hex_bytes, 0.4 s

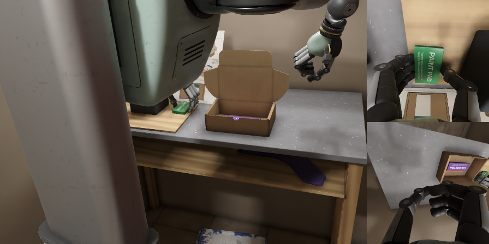R 351 393 1014, -18 94 29, -96 -23 14, 0, tips 0 -1 145, 23 11 109, 0 11 108, -23 11 108. L -54 567 1274, 0 100 1, -90 0 43, 51, tips 0 34 145, 23 -35 146, 0 -35 146, -23 -34 147. Base. Camera 594, -4 45 89, 100 9 0

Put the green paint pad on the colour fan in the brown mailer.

800800800800800800FFF80080080080080080080080080080080080081E7F6730800800800B878007E67FC80082C7FE80082380080082B7FF800800800
